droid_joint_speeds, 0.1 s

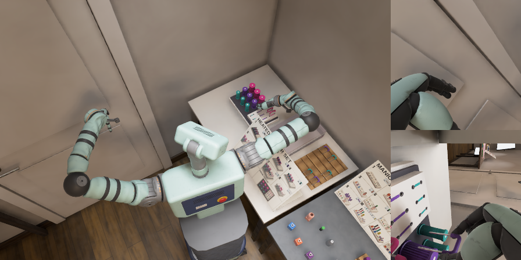R joints 28 100 -59 85 -16 60 -5, 427 -487 137, 70 10 -71, -11 99 4, 17, tips 11 19 105, 12 58 105, 5 38 54. L joints 5 135 12 112 131 -58 50, 441 330 414, 0 0 -100, -100 0 0, 81, tips 13 10 103, 18 -89 104, 3 -90 105. Torso joints 275. Base. Camera -431 72 1617, 49 -9 -87, -31 -95 -8

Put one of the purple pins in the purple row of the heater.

[0.08, -0.17, -0.06, -0.18, -0.30, 0.15, 0.04, 0.97, 0.000, 0.000, 0.000, 0.000, 0.000, 0.000, 0.000, 0.000, 0.000, 0.03, -0.01, -0.01, 0.01, 0.00, -0.01, 0.01, 0.00, 0.000, 0.000, 0.000, 0.000, 0.000, 0.000, 0.000, 0.000, 0.000, 0.000, 0.000, 0.000, 0.00]
